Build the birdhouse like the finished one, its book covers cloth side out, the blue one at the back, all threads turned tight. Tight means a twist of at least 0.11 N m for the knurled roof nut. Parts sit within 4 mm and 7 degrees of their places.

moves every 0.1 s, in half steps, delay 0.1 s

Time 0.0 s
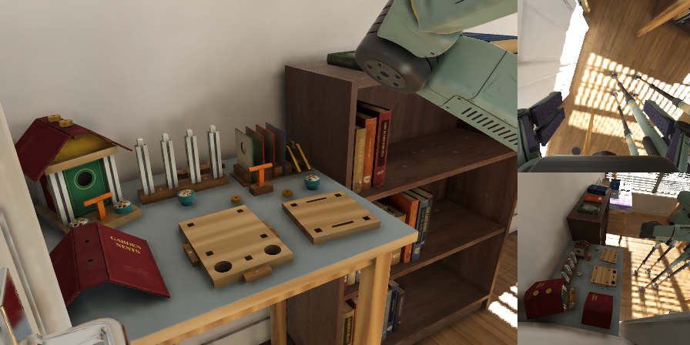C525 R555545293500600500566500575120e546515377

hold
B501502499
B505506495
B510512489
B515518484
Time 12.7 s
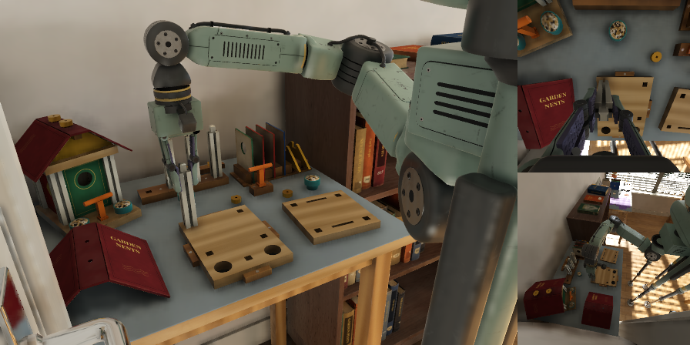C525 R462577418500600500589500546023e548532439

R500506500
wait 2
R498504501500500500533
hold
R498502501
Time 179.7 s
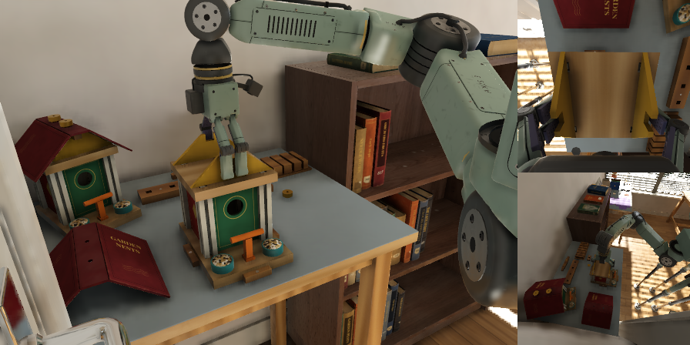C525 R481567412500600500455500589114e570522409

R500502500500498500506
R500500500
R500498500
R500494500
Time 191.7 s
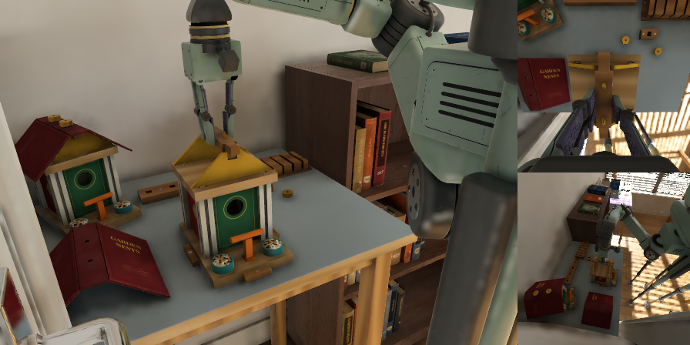C525 R481552412500600501589500545025e565515434

R500516500
R500516500
R500518500
R500500500500500500500
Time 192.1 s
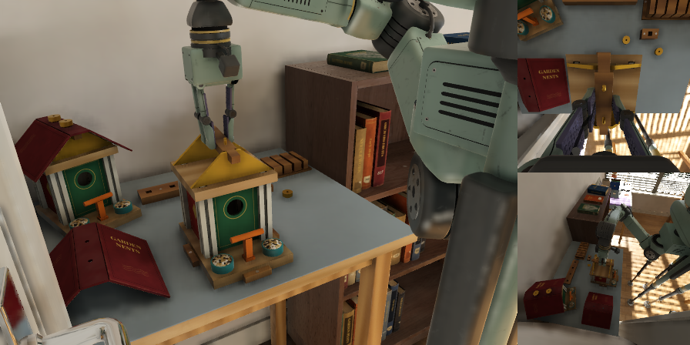C525 R481553412499600501589500545025e565515434

hold
hold
R500500500
R500500500500500500500
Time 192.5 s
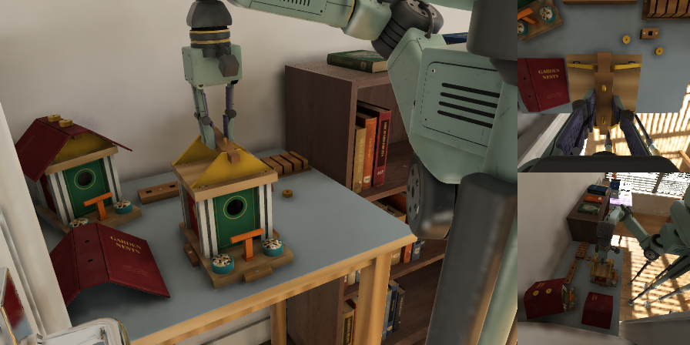C525 R481553412500600501589500545025e565516434

hold
hold
hold
R500500500499500498500
hold
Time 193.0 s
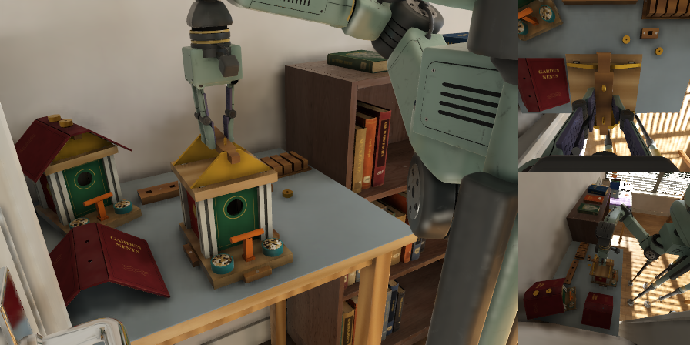C525 R481553412500600501589500545025e565516434

R499500498500500500500
R500500500
R500500503
R503500503
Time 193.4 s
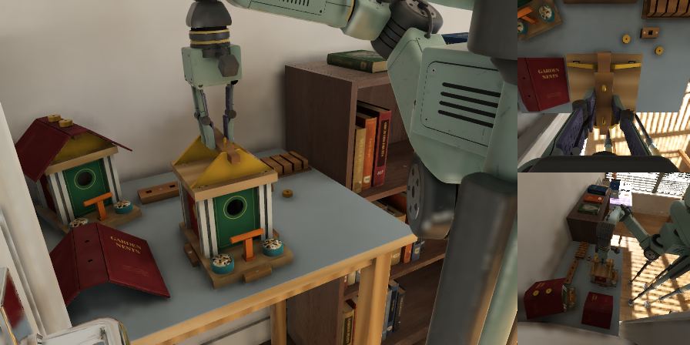C525 R481553412500600500589500545025e565516434

R503502500
R503502497
R500502497
R497502497
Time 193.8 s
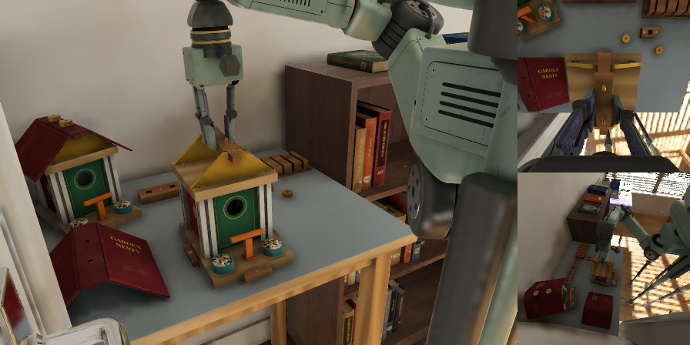C525 R481553412500600500589500545025e565516434

R496502498
R496502501
R498502504
R501502504
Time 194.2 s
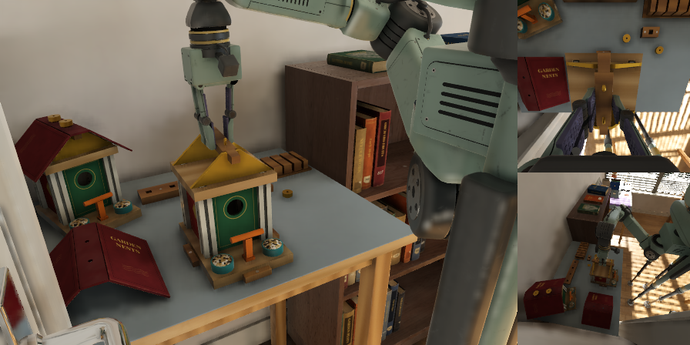C525 R481553412500600500589500546025e565516434

R503502503
R504502499
R503502497
R499502498
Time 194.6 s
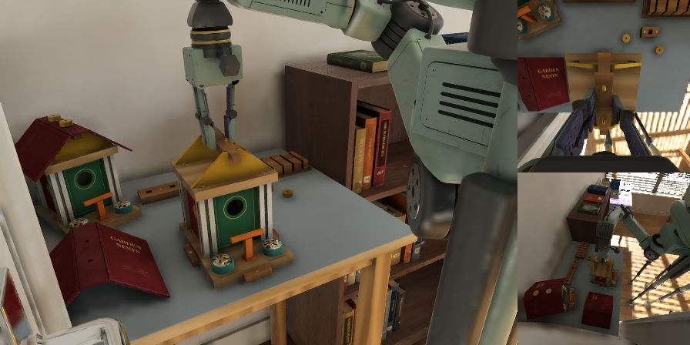C525 R481553412500600500589500545025e565516434

hold
R498504501
R498506501
R498510501
